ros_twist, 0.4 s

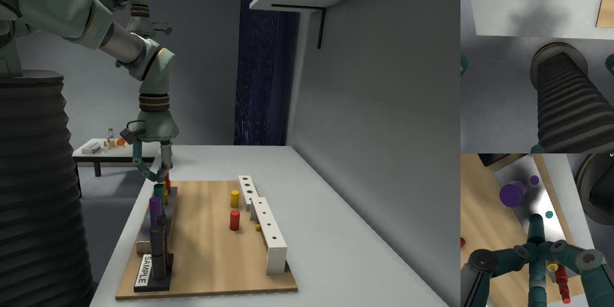R 302 -468 142, 0 1 -100, -7 100 1, 0, tips 0 -7 145, 7 4 144, -7 4 144. L 452 -25 360, 0 0 -100, 0 -100 0, 142, tips 0 82 147, 71 -41 147, -71 -41 147. Base. Camera 76 -1011 400, 58 74 -33, 79 -61 4

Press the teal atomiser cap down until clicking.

right_twist: {linear: {x: 0.000, y: 0.000, z: -0.020}, angular: {x: 0.00, y: 0.00, z: 0.00}}
right_gripper: {position: 0.000}
right_thumb: {thumb_x: 0.000, thumb_y: -0.007, thumb_z: 0.004}
right_index: {index_x: 0.009, index_y: 0.005, index_z: 0.006}
right_middle: {middle_x: -0.006, middle_y: 0.003, middle_z: 0.006}
left_twist: {linear: {x: 0.000, y: 0.000, z: 0.000}, angular: {x: 0.00, y: 0.00, z: 0.00}}
left_gripper: {position: 0.142}
left_thumb: {thumb_x: 0.000, thumb_y: 0.000, thumb_z: 0.000}
left_index: {index_x: 0.000, index_y: 0.000, index_z: 0.000}
left_middle: {middle_x: 0.000, middle_y: 0.000, middle_z: 0.000}
cmd_vel: {linear: {x: 0.000, y: 0.000}, angular: {z: 0.000}}
